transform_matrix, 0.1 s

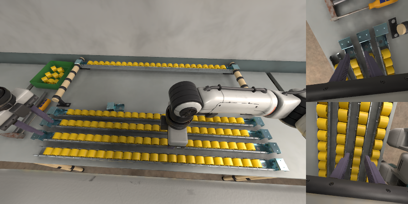R 300 -57 61, 0 0 -100, -100 1 0, 47. L 326 460 66, 0 1 -100, 98 -21 0, 45. Base. Head 3 54. Camera 142 4 524, 58 3 -81, 5 -100 0
right matrix: -0.012 -1.000 0.000 0.300 -1.000 0.012 -0.003 -0.057 0.003 0.000 -1.000 0.061; gripper: 0.047
left matrix: 0.206 0.979 0.004 0.326 0.979 -0.206 0.009 0.460 0.010 0.002 -1.000 0.066; gripper: 0.045
base: 0.000 0.000 0.000
head: 0.050 0.948

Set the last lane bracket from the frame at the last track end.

right matrix: -0.009 -1.000 -0.001 0.300 -1.000 0.009 -0.003 -0.057 0.003 0.001 -1.000 0.060
left matrix: 0.468 0.884 -0.002 0.357 0.884 -0.468 0.008 0.408 0.006 -0.006 -1.000 0.069
head: 0.052 0.949
